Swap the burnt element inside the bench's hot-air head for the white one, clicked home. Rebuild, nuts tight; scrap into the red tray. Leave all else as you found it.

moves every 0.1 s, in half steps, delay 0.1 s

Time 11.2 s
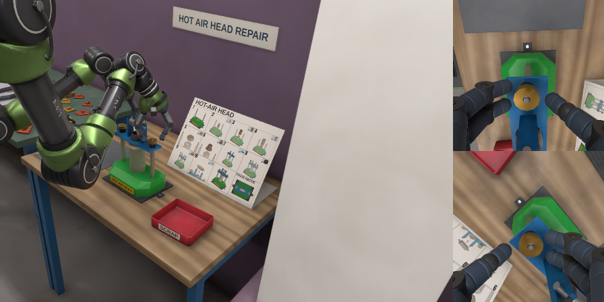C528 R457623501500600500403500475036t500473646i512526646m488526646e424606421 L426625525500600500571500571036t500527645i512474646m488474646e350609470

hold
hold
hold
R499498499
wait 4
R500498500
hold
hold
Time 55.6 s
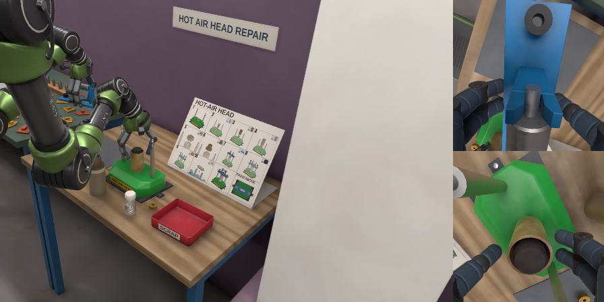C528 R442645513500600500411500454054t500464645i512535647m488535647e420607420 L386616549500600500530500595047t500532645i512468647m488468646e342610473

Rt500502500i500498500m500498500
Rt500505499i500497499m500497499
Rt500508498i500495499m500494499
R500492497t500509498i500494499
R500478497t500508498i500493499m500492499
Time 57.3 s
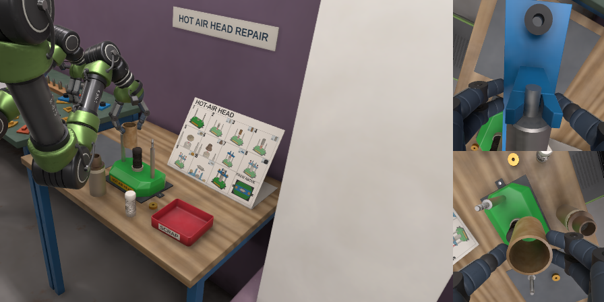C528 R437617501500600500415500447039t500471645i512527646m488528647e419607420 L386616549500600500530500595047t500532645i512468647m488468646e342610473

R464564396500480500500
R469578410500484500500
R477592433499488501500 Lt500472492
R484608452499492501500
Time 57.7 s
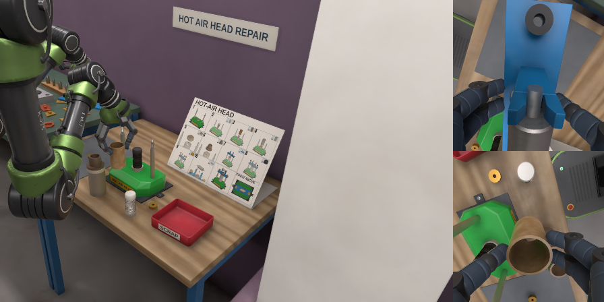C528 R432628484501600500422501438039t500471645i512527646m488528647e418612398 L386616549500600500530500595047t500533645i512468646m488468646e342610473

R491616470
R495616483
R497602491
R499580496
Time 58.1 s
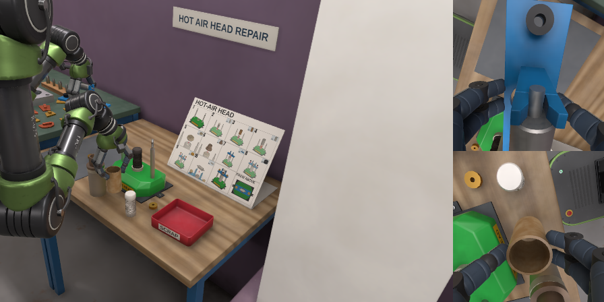C528 R430647480500600499423500436039t500471645i512527646m488528647e418612385 L386616549500600500530500595047t500533645i512469646m488469646e342610473

R500558497
R500544497
R500530497
hold
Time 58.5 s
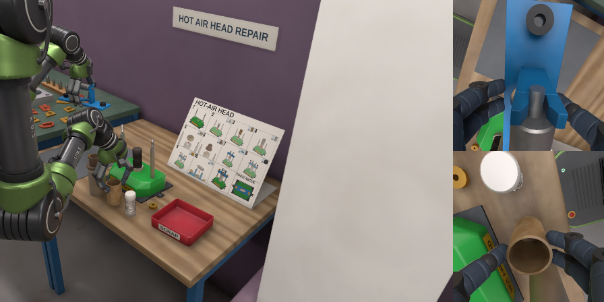C528 R430658479500600499423500436039t500471645i512527646m488528647e418612382 L386616549500600500530500595047t500533645i512469646m488469646e342610473

R499506499
hold
hold
hold
Rt500506499i500495499m500494499
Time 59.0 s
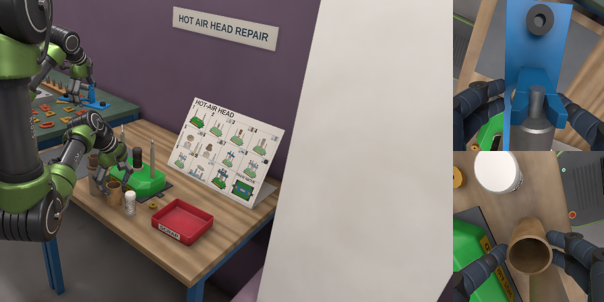C528 R430659479500600500423500436039t500471645i512527646m488528647e418612382 L386616549500600500530500595047t500533645i512469646m488469646e342610473

Rt500502500i500498500m500498500
Rt500499500i500501500m500501500
Rt500498500i500502500m500502500
Rt500497500i500503500m500503500
Rt500497500i500503500m500503500
Ri500503500m500503500
hold
R500496497t500497500i500504500m500504500
R500482497t500494500i500507500m500506500
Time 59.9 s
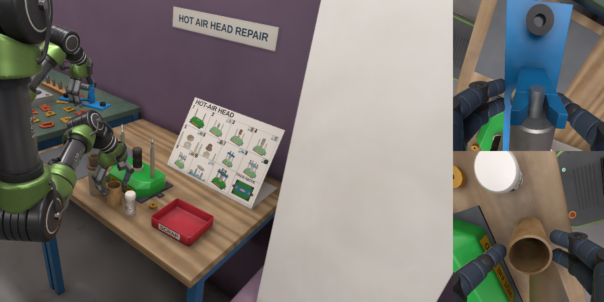C528 R430659479500600500423500436048t500467645i512532647m488532647e418612382 L386616549500600500530500595047t500533645i512469646m488469646e342610473

R500464497t500494500
R500436497
R499412499
R500390500
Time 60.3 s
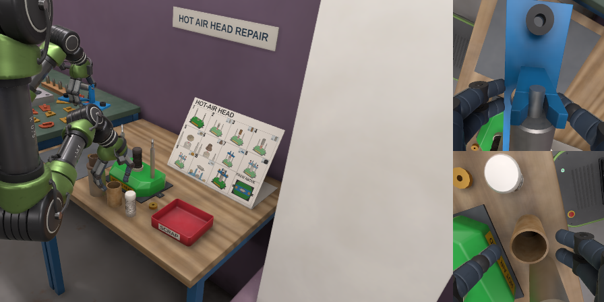C528 R430653479500600500423500436060t500461645i512538647m488538647e418612382 L386616549500600500530500595047t500533645i512469646m488469646e342610473

R501382504t500504500i500496500m500496500
R505386517500502500500t500505500i500495500m500495500
R511400531500506500500t500505500i500495500m500495500
R519420551500510500500t500501500i500499500m500499500
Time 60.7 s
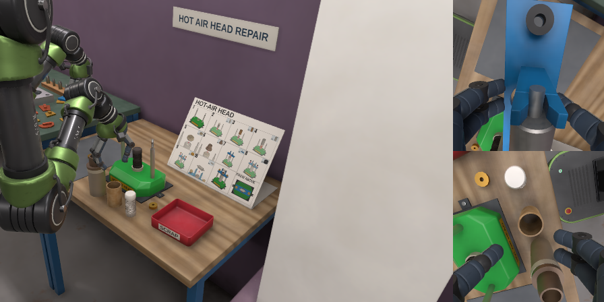C528 R431634481500600500423500436053t500464645i512535647m488534647e418612388 L386616549500600500530500595047t500533645i512469646m488469646e342610473

R525440570500514500500t500505499i500497499m500496499
R533462590500518500500t500502500i500498500m500498500
R536478604500520500500t500503500i500498500m500497500
R539496610500522500500t500500501m500499500
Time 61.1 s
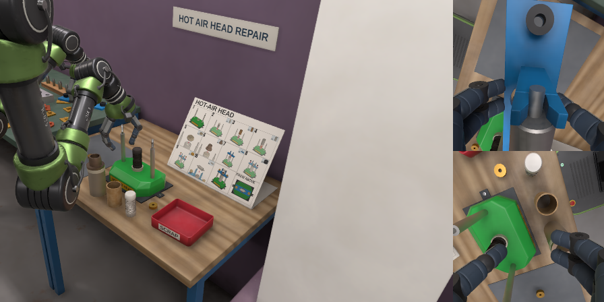C528 R435625493500600500418500443047t500468645i512532646m488532646e418611405 L386616549500600500530500595047t500533645i512469646m488469646e342610473

R536512604501522499500
R529540583501518499500
R520564556501512499500
R512576527m500501500
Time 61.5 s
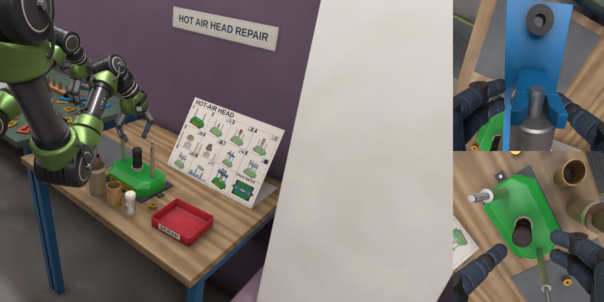C528 R441628510500600499412500453046t500468646i512532646m488531646e420606421 L386616549500600500530500595047t500533645i512469646m488469646e342610473

R505576509
R501562499
R499548496
R499528496
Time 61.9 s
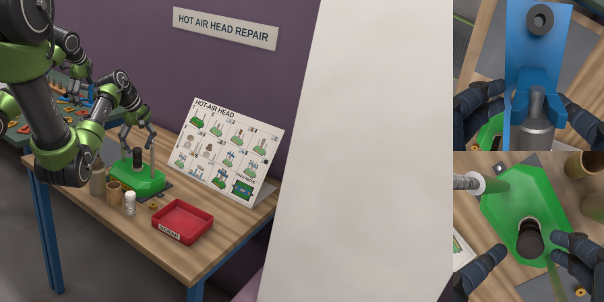C528 R442640513500600500411500454047t500468646i512531646m488531646e420606421 L386616549500600500530500595047t500533645i512469646m488469646e341610473

hold
hold
R500500497
hold
hold
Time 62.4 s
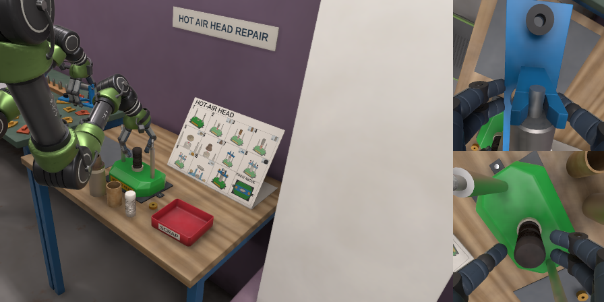C528 R442643513500600500411500454047t500468646i512531646m488531646e420607420 L386616549500600500530500595047t500533645i512469646m488469646e342610473

Rt500509499i500492500m500492500
Rt500513499i500489500m500488500
Rt500513500i500488500m500488500
Rt500503500i500498500m500498500
Rt500512495i500491497m500491497
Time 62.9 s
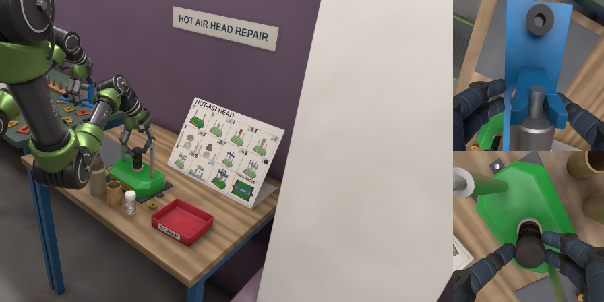C528 R442643513500600500411500454027t500478646i512521646m488522647e420607420 L386616549500600500530500595047t500533645i512469646m488469646e342610473

Rt500524488i500483493m500481493
Rt500531483i500476490m500475489
Ri500478491
R497492497t500530484i500477491m500474489
R497484497
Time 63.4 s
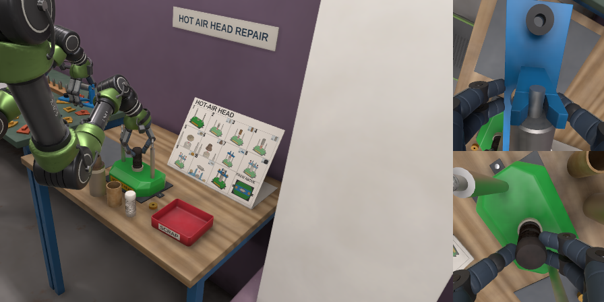C528 R442643513500600500411500454022t500481644i512519645m488521646e420607420 L386616549500600500530500595047t500533645i512469646m488469646e342610473

R497476497
R499470499
R500464497
R501452499
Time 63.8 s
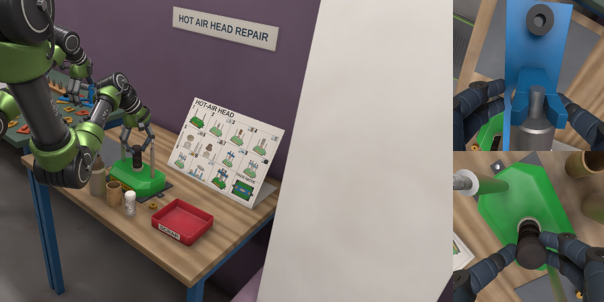C528 R441640513500600500411500454022t500481644i512519645m488521646e420607421 L386616549500600500530500595047t500533645i512469646m488469646e341610473

R501426499
R500398497
R502378493
R504370490
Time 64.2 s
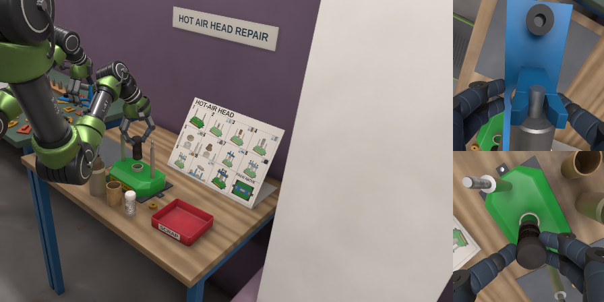C528 R442630513500600500411500454022t500481644i512519645m488521646e420606424 L386616549500600500530500595047t500533645i512469646m488469646e341610473

R513380479
R525396465500498500500
R541420447
R557446429500496500500
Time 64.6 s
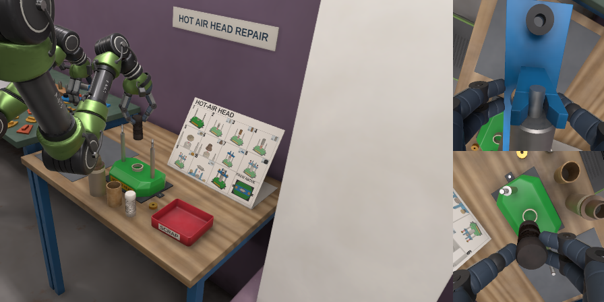C528 R443612511500600500411500454022t500481644i512520645m488521646e422603430 L386616549500600500530500595047t500533645i512469646m488469646e341610473

R568468412
R579488397500496500500
R586498390500496500500
R589504385499494499500
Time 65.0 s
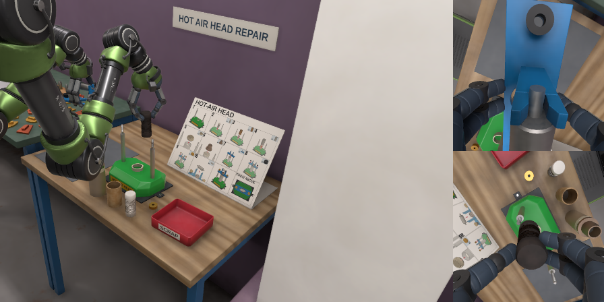C528 R454603498500600501412500452022t500481644i512520645m488521646e425605425 L386616549500600500530500595047t500533645i512469646m488469646e341610473

R590506386499494499500
R587508386
R583514393500496500500
R576522400500496500500
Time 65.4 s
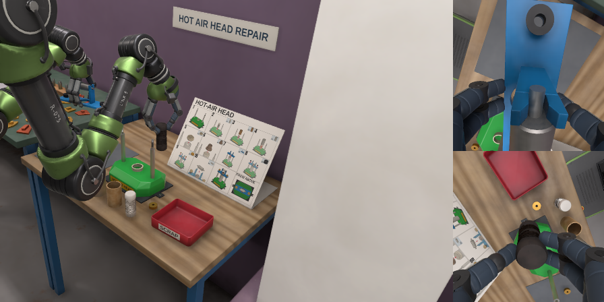C528 R469605479500600500414500450022t500481644i512520645m488521646e428608413 L386616549500600500530500595047t500533645i512469646m488469646e341610473

R567536411500496500500
R557552423499496499500
R547568439
R536584451t500529486i500476490
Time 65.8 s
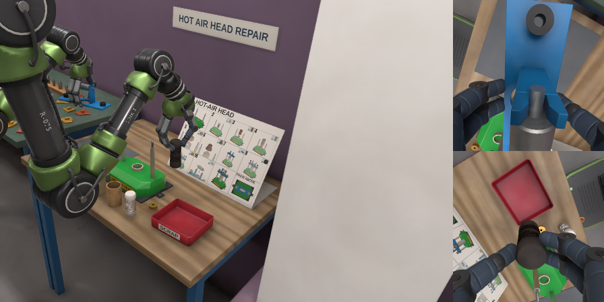C528 R481610464500600500415500448022t500481644i512520645m488521646e427611402 L386616549500600500530500595047t500533645i512469646m488469646e341610473

R526598464
R516610476
R507604487
R502586493
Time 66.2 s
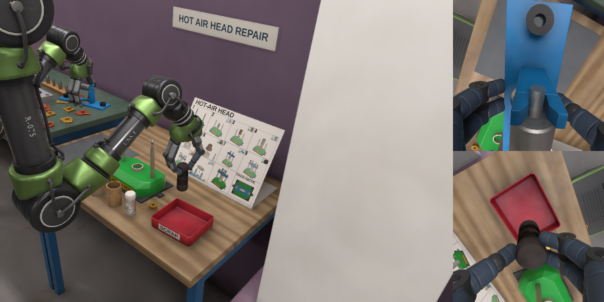C528 R486626458500600499415500447022t500481644i512519645m488521646e421612393 L386616549500600500530500595047t500533645i512469646m488469646e342610473

R499558496
R499530496
hold
hold
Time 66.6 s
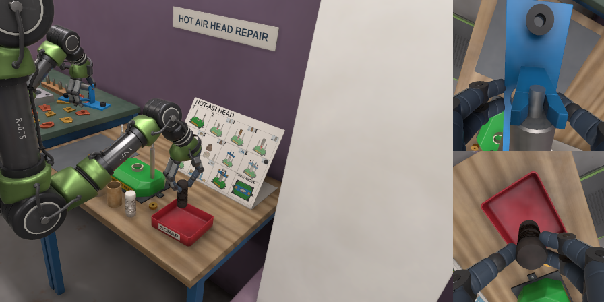C528 R487638457500600499415500447022t500481644i512519645m488521646e417612388 L386616549500600500530500595047t500533645i512469646m488469646e342610473

hold
R499516499t500526487i500478491m500476490
R500534500500500503500t500521491i500482493m500480492
R500560500t500518494i500485495m500483494
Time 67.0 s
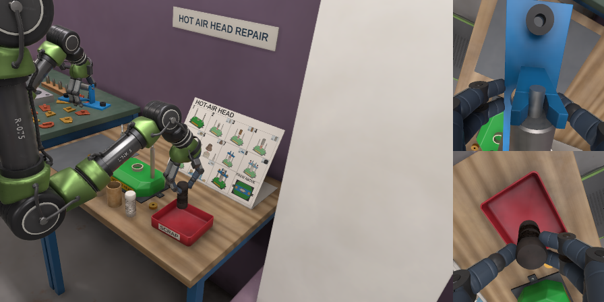C528 R487639457500600500415500447022t500481644i512519645m488521646e416612388 L386616549500600500530500595047t500533645i512469646m488469646e342610473

R501572501498500504500t500515495i500487496m500485495
R500572500497500503500t500514495i500489496m500486495
R500562500t500513496i500490497m500487496
R499548499t500512496i500491497
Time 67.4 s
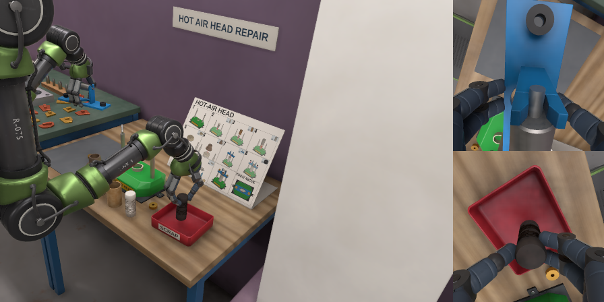C528 R487651458498600498415497447023t500480644i512519646m488521646e415612387 L386616549500600500530500595047t500533645i512469646m488469646e342610473

R500536497m500488496
R500522497t500512496i500492497m500489496
Rt500511497
R499502499i500492498
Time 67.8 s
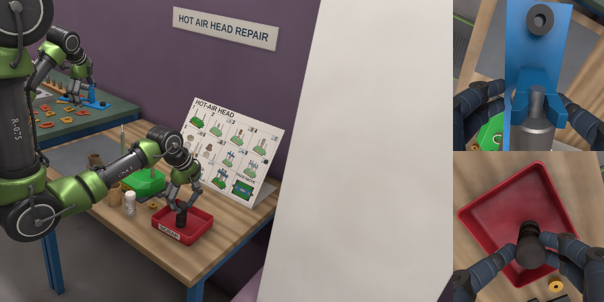C528 R487657458498600498415497447024t500480645i512520646m488521646e415612386 L386616549500600500530500595047t500533645i512469646m488469646e342610473

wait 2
Rt500505499i500496499m500495499
Rt500499500i500500499m500499500
Rt500498500i500501500m500501500
Rt500497500i500503500m500502500
Rt500497500i500504500m500504500
Rt500497500
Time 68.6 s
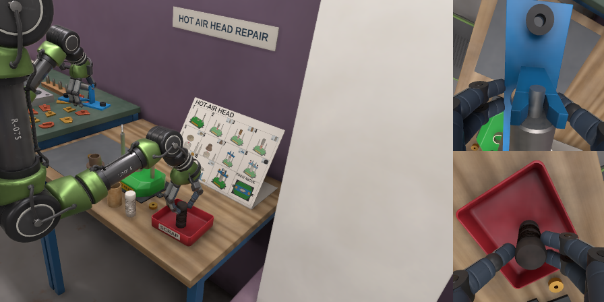C528 R487657458498600498415497447029t500477645i512522646m488523646e415612386 L386616549500600500530500595047t500533645i512469646m488469646e342610473

hold
Rt500498500
R499490499t500493500i500506501m500505500
R500474497i500506501m500505500
R499452499
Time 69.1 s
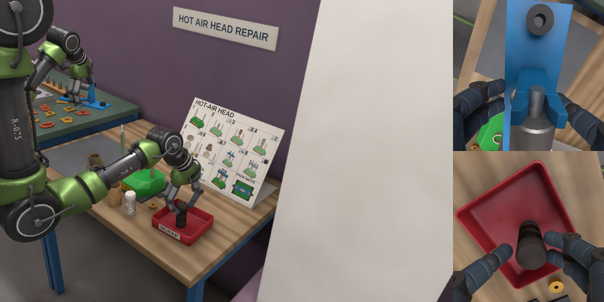C528 R487657458498600498415497447036t500473645i512525646m488527646e415612386 L386616549500600500530500595047t500533645i512469646m488469646e342610473

R494432500i500503500
R480422502m500501500
R459426506
R432442513500498500500
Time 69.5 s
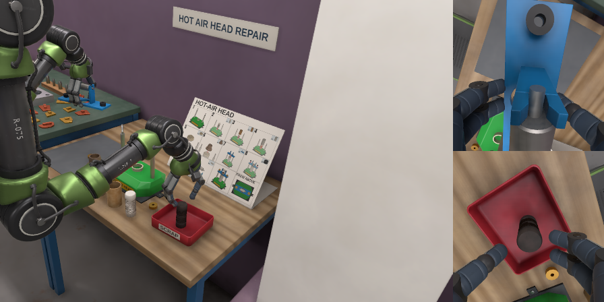C528 R486647458498600498415497447046t500468645i512531646m488531646e416612387 L386616549500600500530500595047t500533645i512469646m488469646e342610473

R405466519
R385484524501498499500
R375494526503500500500
R375498526504500499500
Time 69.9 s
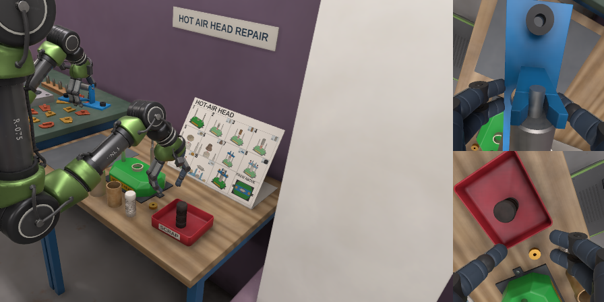C528 R473640461499600498416498446046t500468645i512531646m488531646e414612384 L386616549500600500530500595047t500533645i512469646m488469646e342610473

R379500524
R396502522
R419500517
R447500512
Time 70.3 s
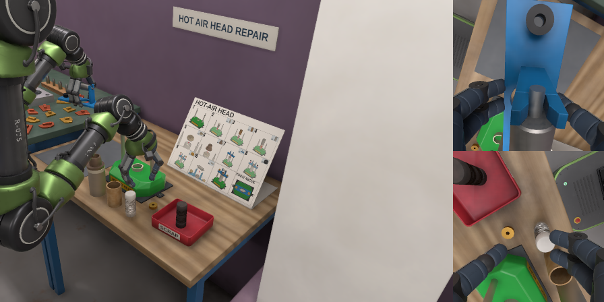C528 R453640466500600500416500446046t500468645i512531646m488531646e414611377 L386616549500600500530500595047t500533645i512469646m488469646e342610473

R472498505
hold
hold
hold
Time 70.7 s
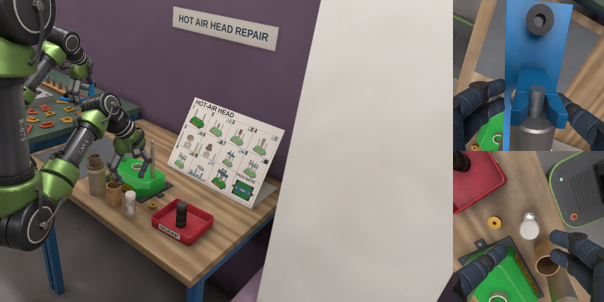C528 R446640467500600500416500446046t500468645i512531646m488531646e415611377 L386616549500600500530500595047t500533645i512469646m488469646e342610473

hold
R500514497
R499530499
R499550499
R497564497
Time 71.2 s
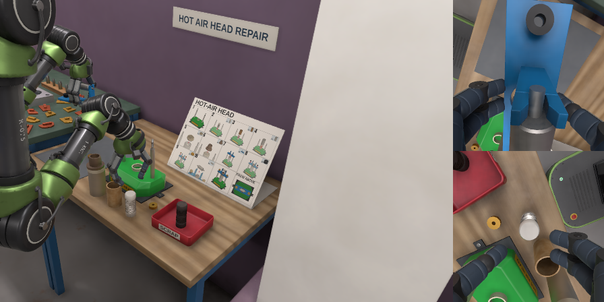C528 R446642468499600500416500446046t500468645i512531646m488531646e415611377 L386616549500600500530500595047t500533645i512469646m488469646e342610473

R499566496
R499562496
R500548497
R499536499501500499500
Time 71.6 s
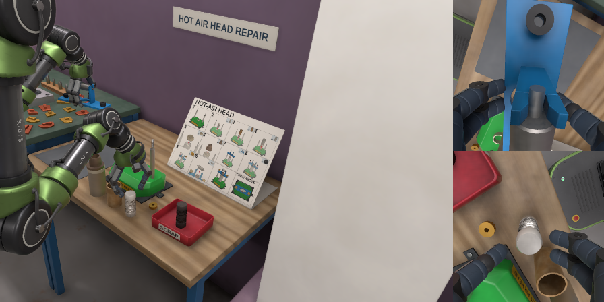C528 R446652467499600500416499446046t500468645i512531646m488531646e415611374 L386616549500600500530500595047t500533645i512469646m488469646e342610473

R499520499
R499510499
hold
hold
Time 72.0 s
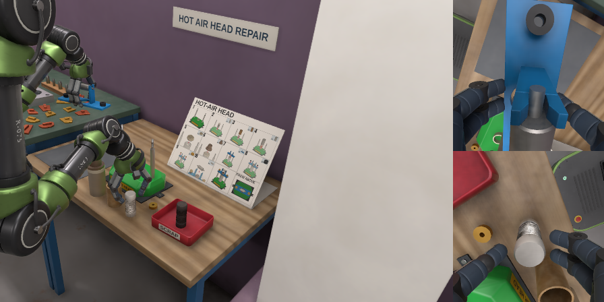C528 R446657468500600500416500446046t500468645i512531646m488531646e415610373 L386616549500600500530500595047t500533645i512469646m488469646e342610473

hold
Rt500503500i500496500m500496500
Rt500511500i500488500m500488500
Rt500511500
Rt500511500i500489500m500490500
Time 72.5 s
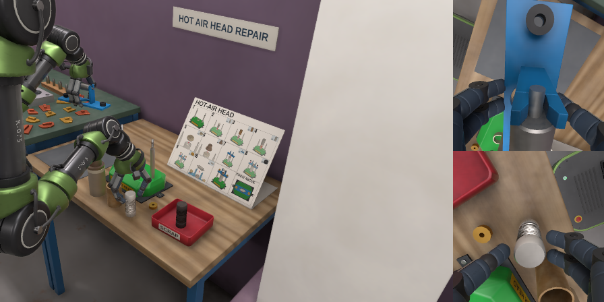C528 R446657468500600500416500446034t500474645i512525647m488525647e415610373 L386616549500600500530500595047t500533645i512469646m488469646e342610473

Rt500508498i500494498m500494498
Rt500519492i500486495m500485495
R500496497t500530484i500477490m500477490
R500484497t500530484i500475489m500475489
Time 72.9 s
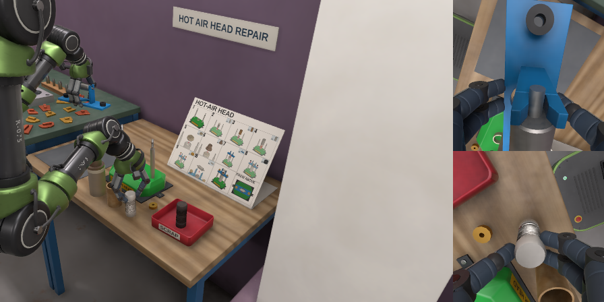C528 R446657468500600500416500446023t500480644i512521646m488520646e415610373 L386616549500600500530500595047t500533645i512469646m488469646e342610473

R500466497t500530484i500473488m500473488
R499438499t500529485
R499412499
R499388499
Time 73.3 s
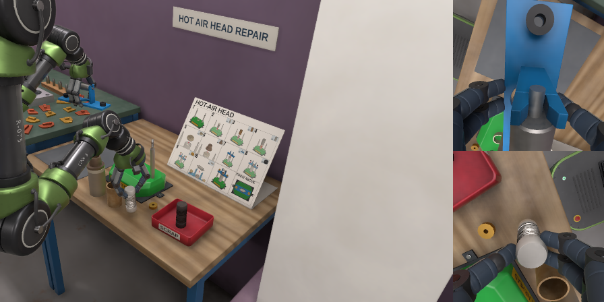C528 R446651467500600500416500446022t500481644i512521646m488520646e415610374 L386616549500600500530500595047t500533645i512469646m488469646e342610473

R500372500
R500370508
R497378520
R495396538500502500500
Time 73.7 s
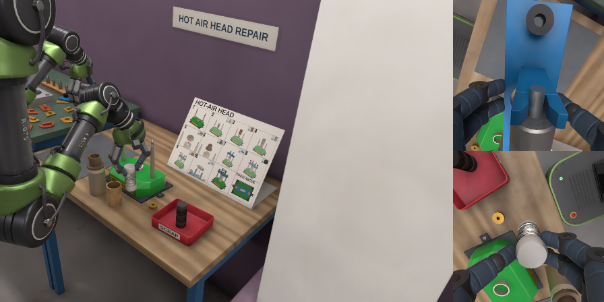C528 R446634468500600501416500446022t500481644i512521646m488520646e416611380 L386616549500600500530500595047t500533645i512469646m488469646e342610473

R493416556500504500500
R491438580500506500500
R489456599499506501500
R488474617499506501500
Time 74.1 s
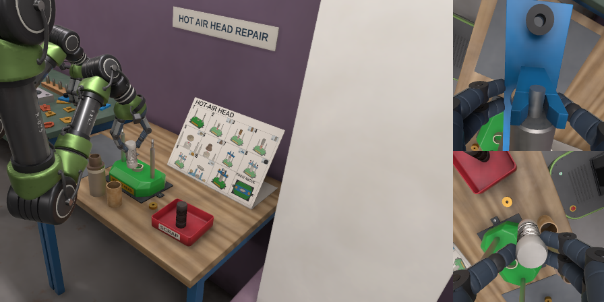C528 R445618479500600501414500448022t500481644i512521646m488520646e419612396 L386616549500600500530500595047t500533645i512469646m488469646e342610473

R487488628500508500500
R487506626500508500500
R488520614501508499500
R490540590
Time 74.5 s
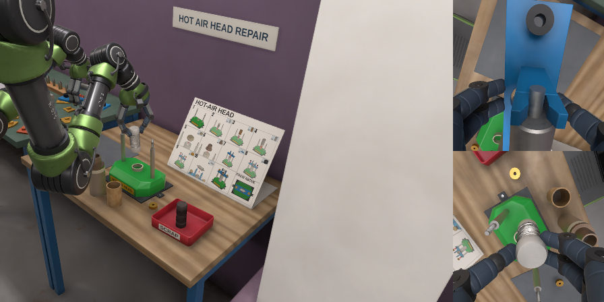C528 R443617500500600500412499452022t500481644i512521646m488520646e421608417 L386616549500600500530500595047t500533645i512469646m488469646e342610473

R491554569
R496572545503502500500t500528486i500472488
R497582528
R498580513
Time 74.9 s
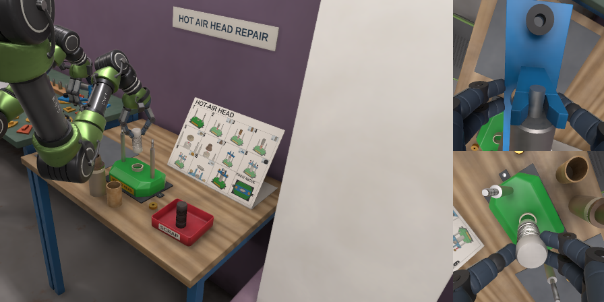C528 R442626512500600500411500454022t500481644i512520646m488520646e421605424 L386616549500600500530500595047t500533645i512469646m488469646e341610473

R500566503
R499540499
R500518497500502500500
hold
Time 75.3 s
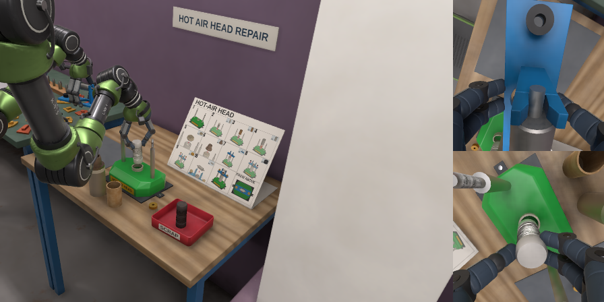C528 R442636513500600500411500454022t500481644i512520646m488520646e420606422 L386616549500600500530500595047t500533645i512469646m488469646e341610473

hold
hold
R501500499498500504500
R503502497496498510500
R503508497
